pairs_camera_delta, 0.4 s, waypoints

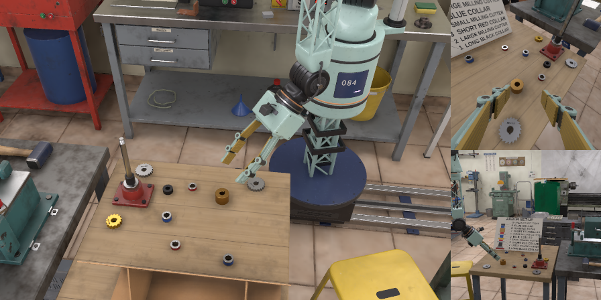R 32 50 1278, -59 75 30, -47 -62 62, 78. Base. Camera 994, 0 -74 -68

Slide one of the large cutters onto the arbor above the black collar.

position x=+68 y=+1 z=+14 rotation rx=-0.4 ry=-1.0 rz=-6.3 | base forward=+0 left=+0 turn_left=+0.0
